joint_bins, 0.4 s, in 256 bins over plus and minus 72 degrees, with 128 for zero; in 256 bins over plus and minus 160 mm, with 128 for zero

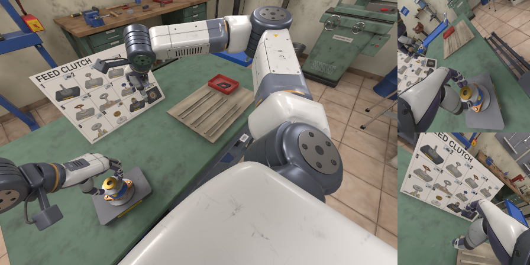R joints 109 58 -105 111 65 -71 69, 578 -268 193, 0 0 -100, 98 -19 0, 69, tips 15 5 124, 24 89 126, 6 89 125, -10 40 66, -22 39 60. L joints 108 32 -117 122 91 -32 6, 400 -7 115, 0 1 -100, -14 99 1, 42, tips 15 -18 125, 24 -75 126, 7 -75 125, -10 -40 63, -22 -40 57. Torso joints 703. Base. Camera 99 -57 548, 41 -47 -78, -75 -66 0

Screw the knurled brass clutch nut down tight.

128 128 128 128 128 128 128 184 128 128 128 128 128 128 128 128 128 128 128 128 128 128 128 108 128 150 143 71 81 220 110 128 128 128 128 128 128 128 128 128 128 128 129 128 129 130 129 128 128 128
